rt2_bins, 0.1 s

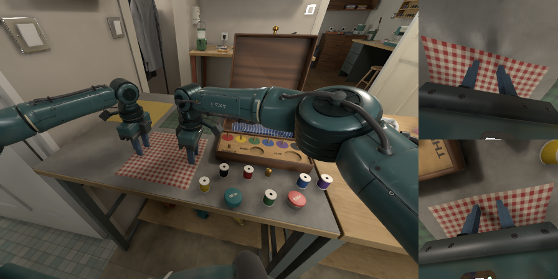R 481 150 16, -1 1 -100, -100 0 1, 33. L 486 339 15, -1 1 -100, 100 -2 -1, 36. Base. Head 12 38. Camera 114 18 389, 77 16 -61, 21 -98 0

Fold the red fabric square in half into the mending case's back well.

0 128 128 127 128 128 128 178 128 128 127 128 128 128 172 128 128 128 128 128
